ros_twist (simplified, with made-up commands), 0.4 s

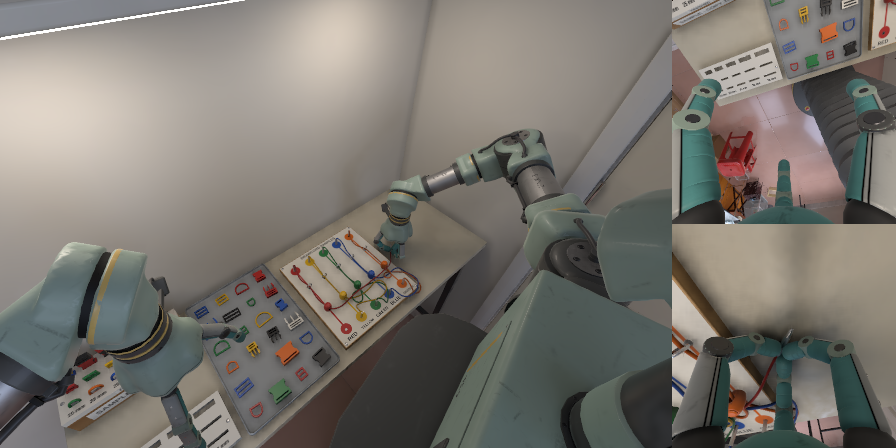R 400 -441 759, 0 0 -100, -90 -44 0, 4, tips 0 -12 132, 4 4 132, -9 6 132. L 405 171 1070, 0 0 -100, 0 -100 0, 142, tips 0 82 147, 71 -41 147, -71 -41 147. Base. Camera 159 149 1537, 43 -54 -73, -78 -62 -1

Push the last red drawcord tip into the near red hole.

right_twist: {linear: {x: 0.000, y: 0.000, z: 0.011}, angular: {x: 0.00, y: 0.00, z: 0.00}}
right_gripper: {position: 0.000}
right_thumb: {thumb_x: 0.000, thumb_y: 0.000, thumb_z: 0.000}
right_index: {index_x: 0.000, index_y: 0.000, index_z: 0.000}
right_middle: {middle_x: 0.000, middle_y: 0.000, middle_z: 0.000}
left_twist: {linear: {x: 0.000, y: 0.000, z: 0.000}, angular: {x: 0.00, y: 0.00, z: 0.00}}
left_gripper: {position: 0.142}
left_thumb: {thumb_x: 0.000, thumb_y: 0.000, thumb_z: 0.000}
left_index: {index_x: 0.000, index_y: 0.000, index_z: 0.000}
left_middle: {middle_x: 0.000, middle_y: 0.000, middle_z: 0.000}
cmd_vel: {linear: {x: 0.000, y: 0.000}, angular: {z: 0.000}}
